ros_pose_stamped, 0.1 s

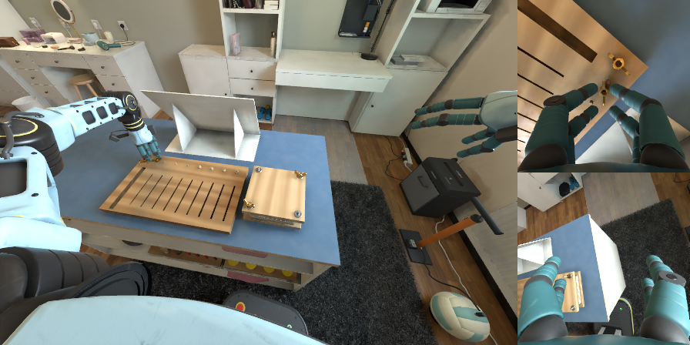R 554 -283 1092, 51 27 -82, -7 -93 -35, 112, tips 19 -66 131, 19 66 131, -19 66 131, -19 -66 131. L 491 580 842, 0 0 -100, 73 68 0, 15, tips 18 16 131, 19 -16 131, -19 -16 131, -19 16 131. Base. Head 17 50. Camera 127 23 1331, 62 19 -76, 29 -96 0
right_pose: {position: {x: 0.5539, y: -0.2826, z: 1.0920}, orientation: {x: -0.950, y: 0.079, z: -0.255, w: 0.165}}
right_gripper: {position: 0.1117}
right_thumb: {thumb_x: 0.0186, thumb_y: -0.0660, thumb_z: 0.1309}
right_index: {index_x: 0.0186, index_y: 0.0657, index_z: 0.1309}
right_middle: {middle_x: -0.0186, middle_y: 0.0655, middle_z: 0.1309}
right_ring: {ring_x: -0.0186, ring_y: -0.0656, ring_z: 0.1309}
left_pose: {position: {x: 0.4907, y: 0.5796, z: 0.8416}, orientation: {x: -0.401, y: -0.916, z: 0.001, w: 0.001}}
left_gripper: {position: 0.0151}
left_thumb: {thumb_x: 0.0182, thumb_y: 0.0157, thumb_z: 0.1309}
left_index: {index_x: 0.0186, index_y: -0.0156, index_z: 0.1310}
left_middle: {middle_x: -0.0186, middle_y: -0.0158, middle_z: 0.1310}
left_ring: {ring_x: -0.0186, ring_y: 0.0158, ring_z: 0.1308}
base: {forward: 0.0000, left: 0.0000, turn_left: 0.000}
head: {pan: 0.295, tilt: 0.866}

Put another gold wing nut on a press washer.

right_pose: {position: {x: 0.5539, y: -0.2825, z: 1.0920}, orientation: {x: -0.949, y: 0.079, z: -0.255, w: 0.165}}
right_thumb: {thumb_x: 0.0186, thumb_y: -0.0653, thumb_z: 0.1314}
right_index: {index_x: 0.0186, index_y: 0.0655, index_z: 0.1314}
right_middle: {middle_x: -0.0186, middle_y: 0.0654, middle_z: 0.1314}
right_ring: {ring_x: -0.0186, ring_y: -0.0654, ring_z: 0.1314}
left_pose: {position: {x: 0.4911, y: 0.5785, z: 0.8236}, orientation: {x: -0.397, y: -0.918, z: 0.001, w: 0.001}}
left_gripper: {position: 0.0126}
left_thumb: {thumb_x: 0.0182, thumb_y: 0.0132, thumb_z: 0.1310}
left_index: {index_x: 0.0186, index_y: -0.0131, index_z: 0.1310}
left_middle: {middle_x: -0.0186, middle_y: -0.0135, middle_z: 0.1311}
left_ring: {ring_x: -0.0186, ring_y: 0.0138, ring_z: 0.1307}
